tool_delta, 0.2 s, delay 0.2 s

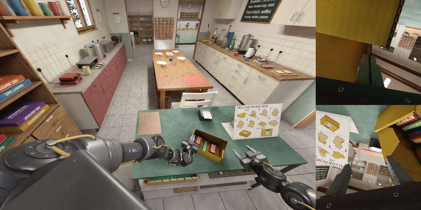R 513 635 335, 14 48 87, -90 43 -10, 69. L 275 724 491, 49 9 87, -87 0 49, 2. Base. Head 32 40. Camera 841, 0 64 77, 100 0 0

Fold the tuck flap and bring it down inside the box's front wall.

R450484506480514472500 L504500500500502500498 B500500500 E499500
